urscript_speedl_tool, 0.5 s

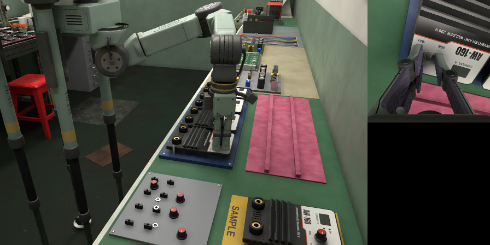R 97 411 704, 0 100 0, -2 0 100, 17. Base. Camera 1264, 0 45 89, 100 0 0

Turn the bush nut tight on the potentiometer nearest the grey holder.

speedl(in_tool([0.001, 0.006, 0.000, 0.00, 0.00, -1.03]), a=5)
rq_move(235)
set_base([0.000, 0.000, 0.000])
